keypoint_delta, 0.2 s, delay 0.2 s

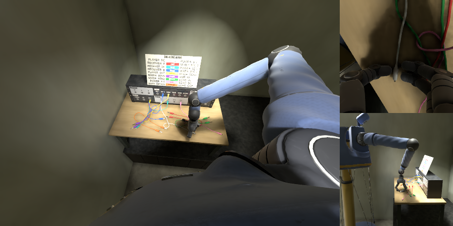R 190 856 443, 10 100 -2, 44 -3 90, 21, tips 0 -22 158, 15 21 159, -15 21 160. Head -19 53. Camera 858, 1 80 60, 100 -1 0

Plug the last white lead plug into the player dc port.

R500502500503501505497501493t500503501i500497502m500495500 E501500
